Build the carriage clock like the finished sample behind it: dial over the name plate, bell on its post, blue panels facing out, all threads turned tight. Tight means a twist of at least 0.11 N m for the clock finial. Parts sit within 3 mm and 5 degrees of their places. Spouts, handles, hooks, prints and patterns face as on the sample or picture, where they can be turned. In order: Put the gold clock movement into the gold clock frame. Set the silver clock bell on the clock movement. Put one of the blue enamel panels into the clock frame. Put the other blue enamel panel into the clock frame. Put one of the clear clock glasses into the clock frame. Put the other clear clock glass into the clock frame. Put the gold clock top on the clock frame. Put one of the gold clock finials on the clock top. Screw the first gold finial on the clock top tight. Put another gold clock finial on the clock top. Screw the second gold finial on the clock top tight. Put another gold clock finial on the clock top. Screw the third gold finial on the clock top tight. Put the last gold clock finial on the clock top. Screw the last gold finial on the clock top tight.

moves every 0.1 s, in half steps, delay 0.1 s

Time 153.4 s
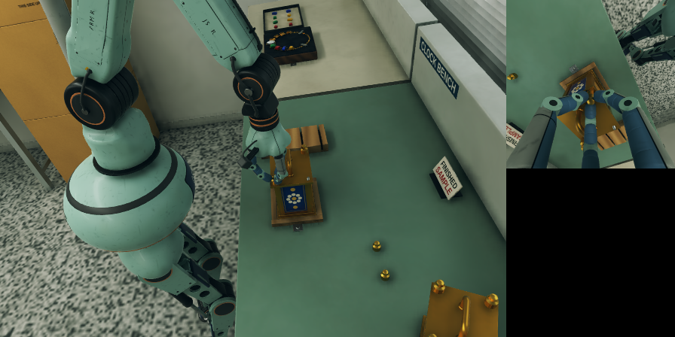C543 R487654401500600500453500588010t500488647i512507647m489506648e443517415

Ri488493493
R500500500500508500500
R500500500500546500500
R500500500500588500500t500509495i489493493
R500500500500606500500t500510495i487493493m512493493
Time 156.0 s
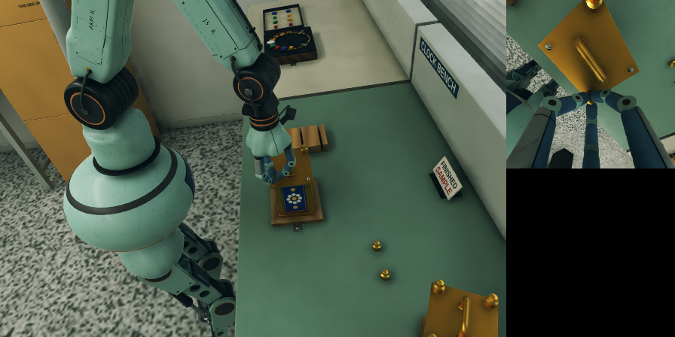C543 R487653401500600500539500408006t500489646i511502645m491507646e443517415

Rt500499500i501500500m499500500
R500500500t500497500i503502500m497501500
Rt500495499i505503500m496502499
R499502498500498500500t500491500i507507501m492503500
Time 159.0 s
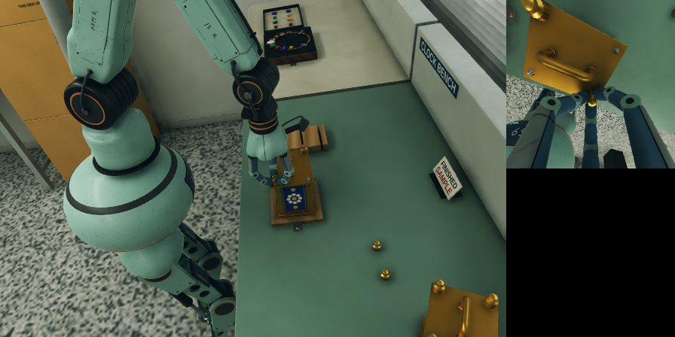C543 R486656401500600500482500402010t500488646i516504646m492505645e445518415

R503500498499522498500i467489478
R503500498499516498500
R500500500500496500500
hold
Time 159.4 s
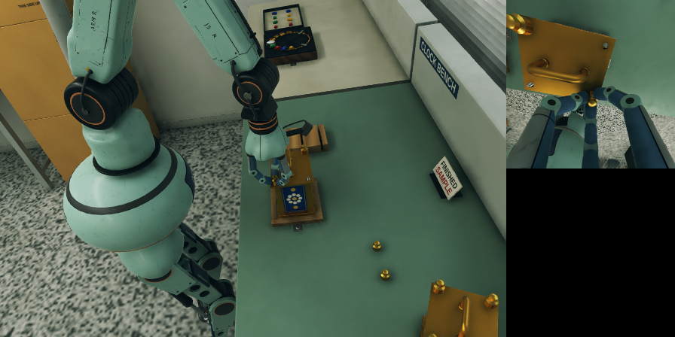C543 R486656401500600500468500405010t500488646i516504646m492505645e445518415

Rt501522486i466490478m523484481
R502500499
hold
Rt501516491i475491486m517488488
Rt500505498i492498497m505496497
Rt500499500i501500500m499500500
Rt500497500i503502500m497501500
Rt500495500i504503500m495503500
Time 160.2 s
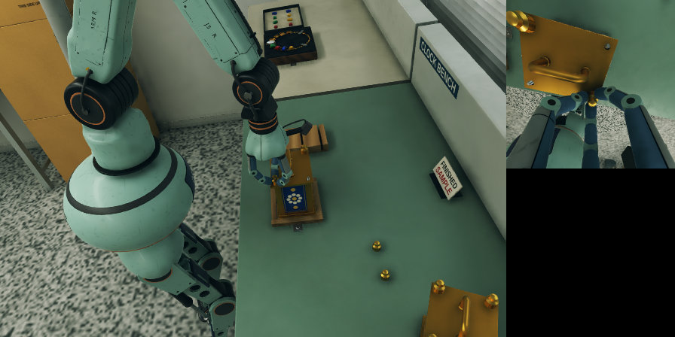C543 R486656401500600500472500404013t500486646i518506647m490506646e445518415

Rt500493500i504505500m492505500
Rt500493500i501504500m492504501
Rt500496500i498502500m495503501
R500496500t500499500m498501501
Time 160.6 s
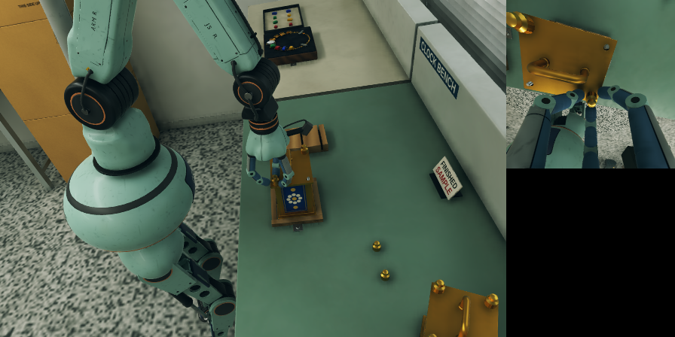C543 R486656401500600500472500404027t500479646i521510647m483510646e445518415

R500478500i498500500
R502458499500498500500
R510444494500486500500
R523444487501472502500
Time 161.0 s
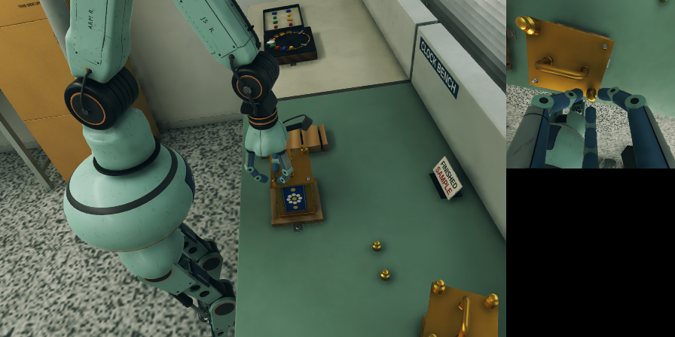C543 R487650401500600500474500404027t500478646i519510647m482511647e439515417

R542460476501448502500
R559482466501428502500
R568504461500418500500
R568518461502414499500
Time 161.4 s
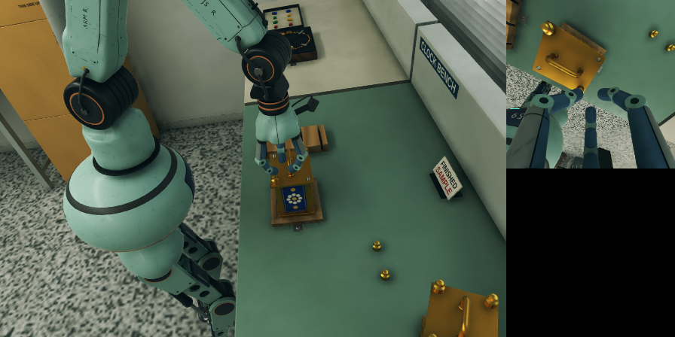C543 R497643395499600500516500401027t500478646i518510647m482511647e443517414

R566526462502414499500
R568532461500414500500
R569538460500412500500
R568542461502414499500
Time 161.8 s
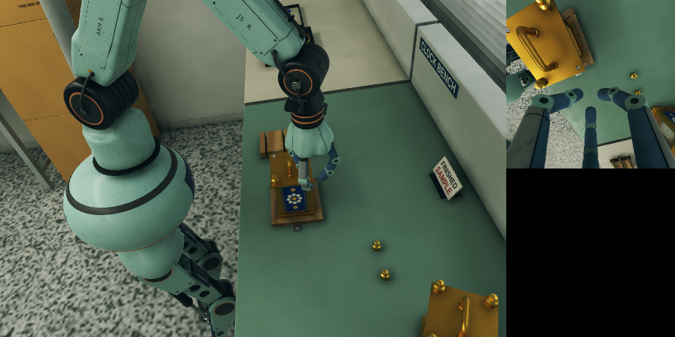C543 R511649387499600500572501431027t500478646i518510647m482511647e456527408

R567548460501414497500
R566552462501414497500
R566556462501414497500
R566562462499414498500
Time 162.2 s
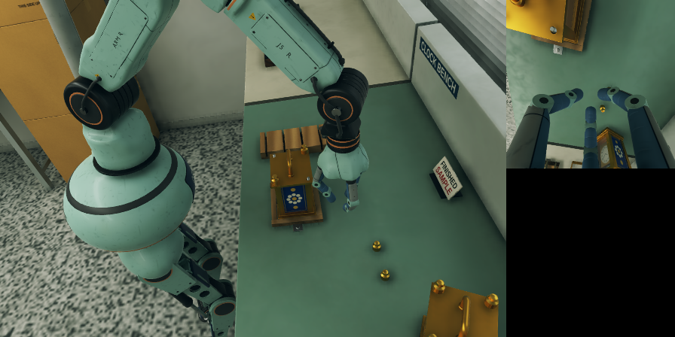C543 R526659378499600501599501488027t500478646i518510647m482511647e468541401

R559564466500424500500
R550564471500436500500
R533554481501458497500
R516540491501478497500
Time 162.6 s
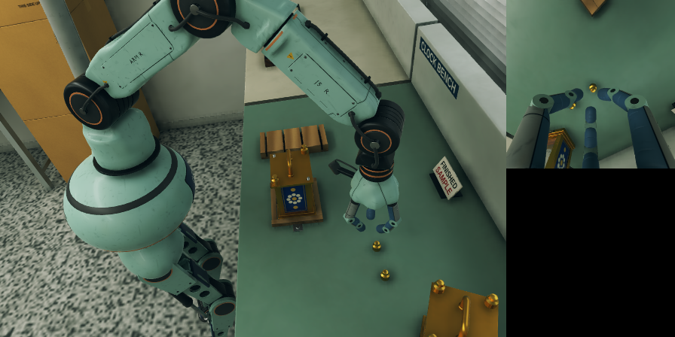C543 R538673372498600500592501539027t500478646i518510647m482511647e477556396

R503526498499492498500
R500514500
hold
hold
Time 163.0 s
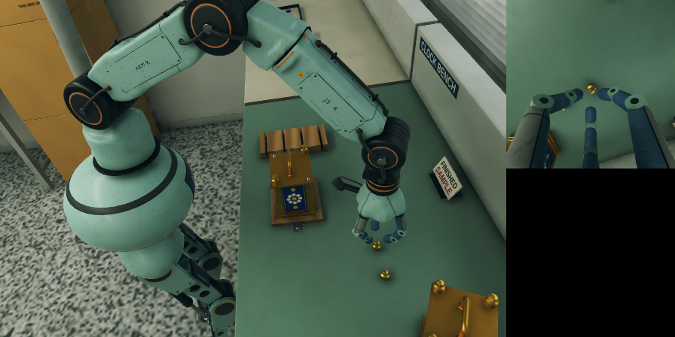C543 R539678371499600500590501545027t500478646i518510647m482511647e479559396

hold
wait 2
R501516502i501501500m499500500
R504532502499498498500
R504536502
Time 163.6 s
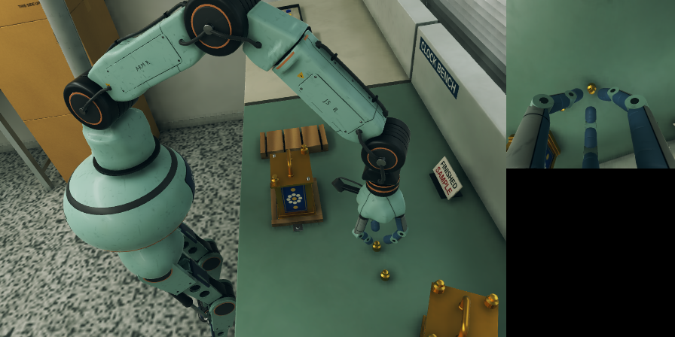C543 R539680371500600500590500545027t500478646i519511647m482511647e480561396

R500532500
R500524500
R500514500
hold
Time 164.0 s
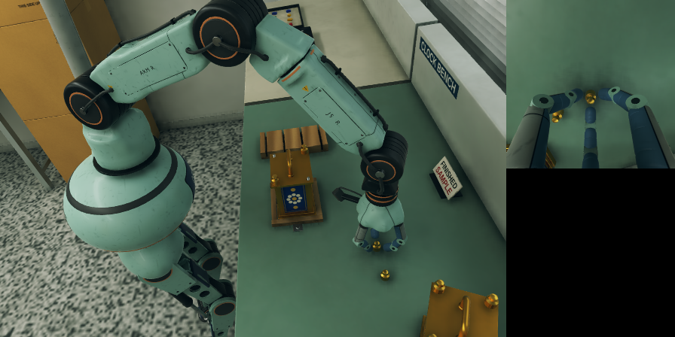C543 R540686371500600500589500545028t500478646i519511647m481511647e481564395

hold
hold
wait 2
Rt500505500i495497500m505497500
hold
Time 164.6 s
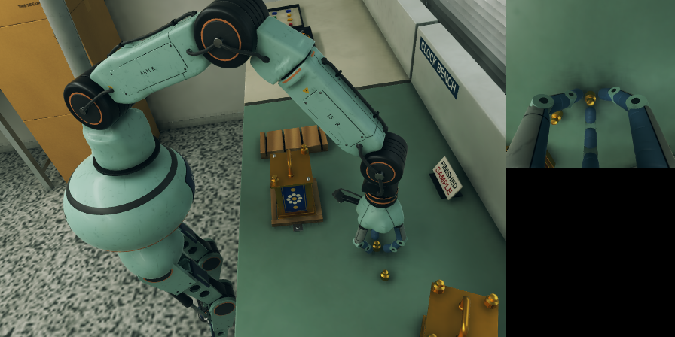C543 R540686371500600500589500545026t500479646i519511647m481511647e481564395

hold
Rt500505500i495497500m505497500
Ri495497500m505497500
Rt500505500i495497500m505497500
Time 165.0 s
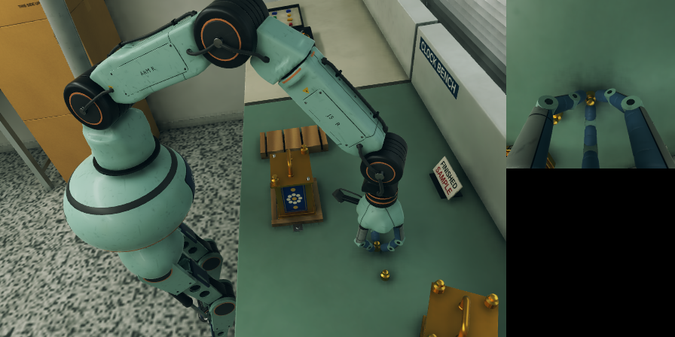C543 R540686371500600500589500545014t500485647i513507647m487507647e481564395

Rt500501500i498499499m502499499
Rt500504498i494497496m506497496
Rt500505497i493496495m508496495
Rm507496496
R500494500
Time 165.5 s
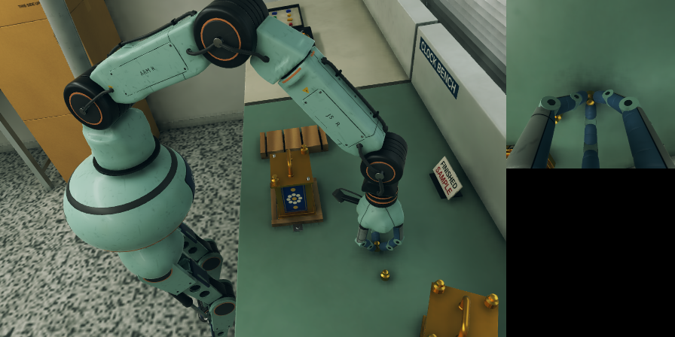C543 R540686371500600500589500545010t500487646i511506646m489506646e481564395

R500478500t500505497i494496497m506496496
R492456507500484500500t500506497i493495497m507495496
R477434520500456500500t500507496i492495496m508494495
R462424533501432502500
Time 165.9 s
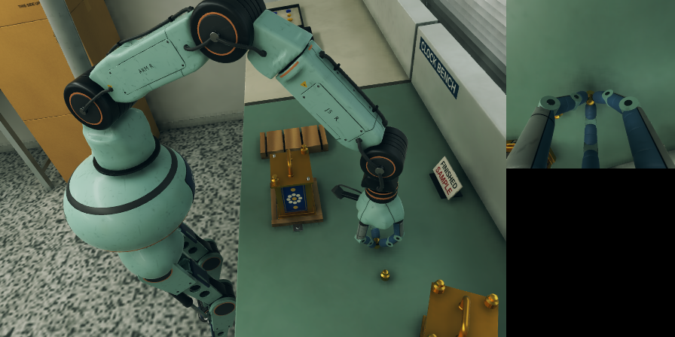C543 R538680372500600500585500553009t500487646i511506646m490506646e478556397

R454426540501418502500
R453432543501410502500
R451438544501408502500
R450442545501408502500
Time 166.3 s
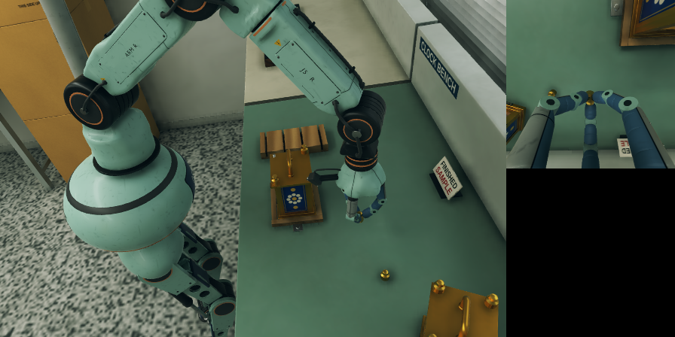C543 R528664381501600500538500593009t500487646i510506646m490506646e468539404

R451446544501408502500t500508496i492494495
R451448544501406502500
R451452544501406502500
R451456544501408502500
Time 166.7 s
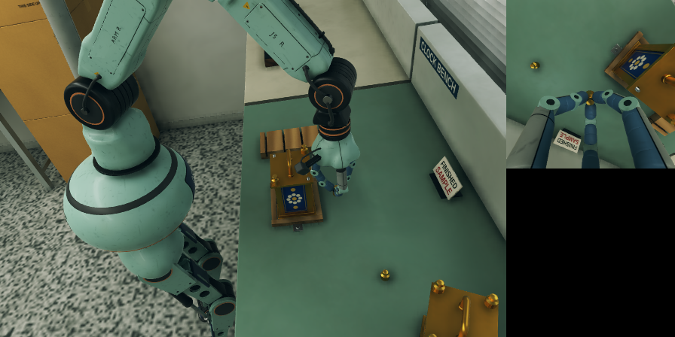C543 R518652391501600500469500595009t500487646i510506646m490506646e457527411

R451460544501410502500
R457470538501418502500
R467486530501434502500
R479500519501458502500
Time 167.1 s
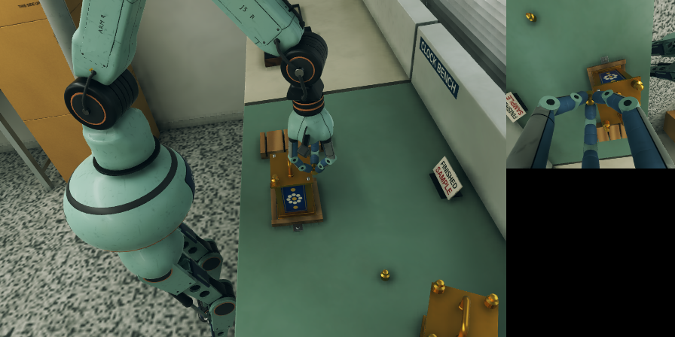C543 R508645399500600500419501559009t500487646i510506646m490506646e448520416

R491508508
R498510501m508493495
hold
R502502499502500499500
